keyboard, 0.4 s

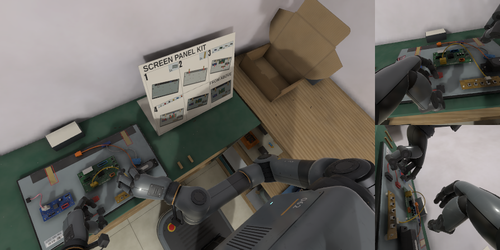R -65 621 111, -53 63 56, -81 -57 -13, 42, tips 16 18 124, 26 76 124, 6 76 125, -13 41 66. L -159 696 7, 34 90 28, 75 -8 -66, 15, tips 17 -25 108, 26 -68 108, 6 -44 75, -13 -41 66. Base. Camera 733, 16 89 43, 98 -18 0

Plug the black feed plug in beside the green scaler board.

R> x1 L> d3 f19 s3 q1 j1 x8 thumb 1 -5 -1 index -1 4 -1 middle 0 0 -1 ring 0 0 -1
